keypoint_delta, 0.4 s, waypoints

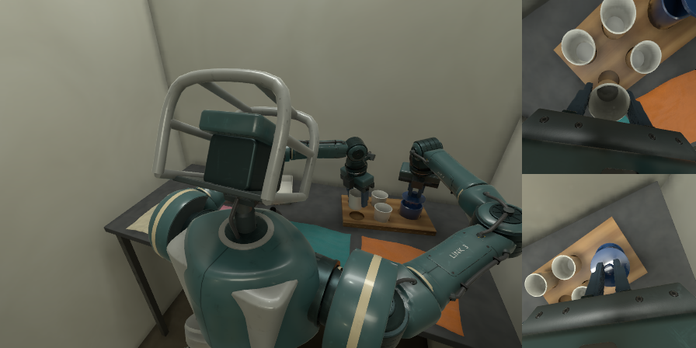R 506 514 726, 22 93 30, 82 -1 -57, 17. L 314 536 738, 18 98 8, 41 0 -91, 57. Base. Camera 635, -3 49 87, 100 6 0

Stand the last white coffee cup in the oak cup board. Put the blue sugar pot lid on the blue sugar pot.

R507516509504500498497500504 L512529502498500506501500497 B500500500
